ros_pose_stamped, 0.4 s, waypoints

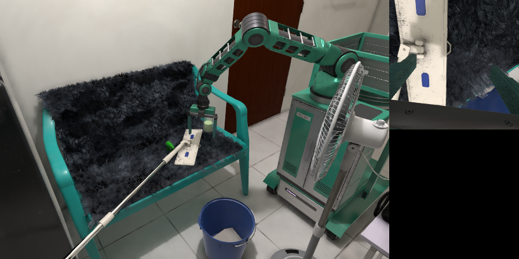R 738 -464 535, 4 3 -100, -63 78 0, 128. Camera 1495 494 1331, -50 -68 -53, -81 59 0
pose: {position: {x: 0.7379, y: -0.4642, z: 0.5348}, orientation: {x: -0.333, y: 0.943, z: 0.008, w: 0.024}}
gripper: {position: 0.1280}

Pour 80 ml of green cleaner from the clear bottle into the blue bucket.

pose: {position: {x: 0.7288, y: -0.5572, z: 0.5234}, orientation: {x: -0.382, y: 0.924, z: 0.001, w: 0.001}}
